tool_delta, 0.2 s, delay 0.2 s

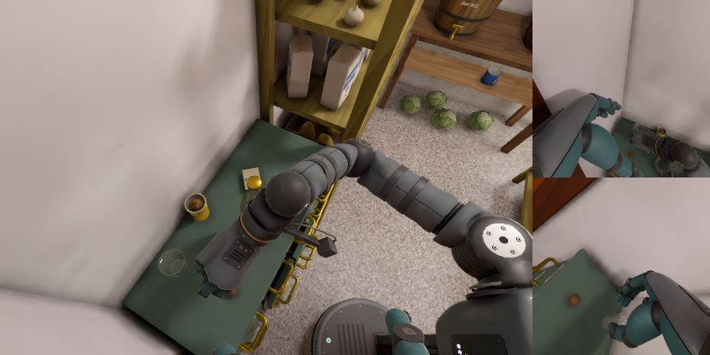R -89 523 109, -39 90 19, -48 -3 -87, 33, tips 15 23 124, 24 71 125, 6 71 125, -10 40 66, -22 39 60. L 30 210 -6, -15 76 63, 98 2 21, 96, tips 15 12 123, 21 -106 124, 4 -106 125, -13 -107 122, -28 -104 102. Camera 1654, -1 87 50, 100 1 0

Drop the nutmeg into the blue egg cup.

R557515531500502511501t500500500i500500500m500500500r500500500l500500500 L500500500500500500500
